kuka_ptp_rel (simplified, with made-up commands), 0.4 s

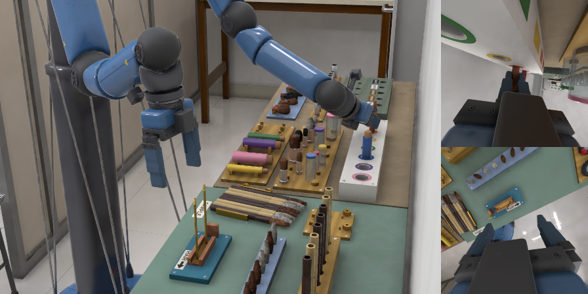R joints 23 19 99 3 -112 -22, 521 -390 199, 12 0 -99, 0 -100 0, 94. L joints -5 28 40 -61 -73 -75, 605 354 64, 18 82 -54, -98 22 0, 14. Torso joints 832. Base. Camera 1201 -1242 704, -52 76 -39, 83 56 -2

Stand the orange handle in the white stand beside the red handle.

R: PTP_REL {A1 -0.03, A2 0.09, A3 -0.21, A4 -0.02, A5 0.08, A6 0.02}
L: PTP_REL {A1 0.02, A2 0.44, A3 -0.99, A4 -0.14, A5 0.27, A6 0.46}
L: GRIP(24.2)
